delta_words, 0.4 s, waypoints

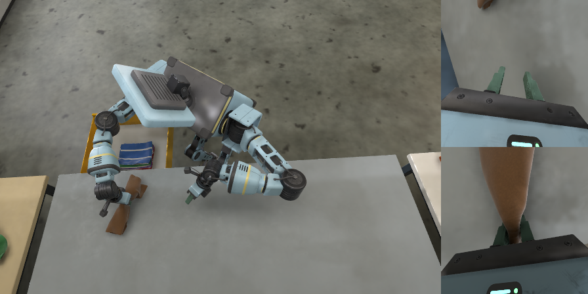R -519 1160 289, 0 100 0, -99 0 16, 21. L -183 1061 280, -51 81 -30, 48 56 68, 40. Base. Camera 2000, -4 89 45, 100 5 0

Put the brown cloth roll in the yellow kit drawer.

R up 36 tipaway 0 close 6 L right 0 B500500500
